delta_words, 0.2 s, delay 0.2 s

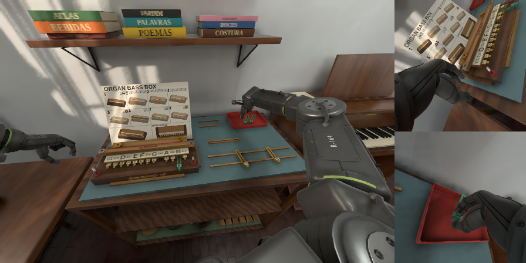R 273 441 669, 1 100 3, 30 -3 95, 19, tips 12 24 104, 20 55 105, 5 55 104, -9 35 47, -18 35 43. L -467 367 296, 0 100 0, -49 0 -87, 32, tips 12 -17 104, 20 -62 105, 5 -61 105, -8 -34 55, -18 -32 50. Base. Head -24 40. Camera 519, 0 64 76, 100 0 0

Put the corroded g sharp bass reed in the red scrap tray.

R down 7 away 3 tipaway 1 close 15t502517494i499491498m500492496r500500500l500500500 L near 1 tipaway 0 close 1t500500500m500501500r500500500l501500500 B500500500 E501500
